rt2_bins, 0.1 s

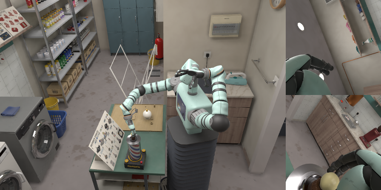R 439 31 1173, 0 -1 -100, -11 99 -1, 34, tips 13 16 105, 21 63 105, 5 63 105. L 156 257 1711, 81 55 -21, -58 69 -44, 81, tips 13 10 103, 18 -89 104, 3 -90 105. Base. Camera 511 1226 2340, -11 -81 -57, -98 18 -6

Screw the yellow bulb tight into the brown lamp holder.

0 128 129 128 129 127 136 147 128 128 128 128 128 128 128 128 128 128 128 128 128 128 128 0 128 128 128 128 128 128 128 128 128 128 128 128
